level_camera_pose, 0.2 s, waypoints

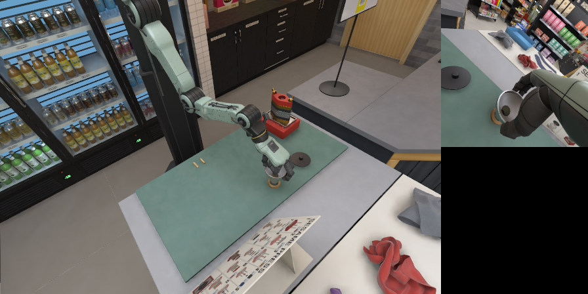R 156 731 553, 0 100 0, 73 0 -68, 79, tips 20 7 149, 31 105 150, 8 105 150, -13 50 69. Base. Camera 1685, -7 72 69, 100 10 0
R539683388500600500573500432079t500500500i500500500m500500500r500500500 B500500500

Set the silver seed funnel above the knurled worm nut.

R540673392500600500574500433065t501520499i499490500m500490499r500500499
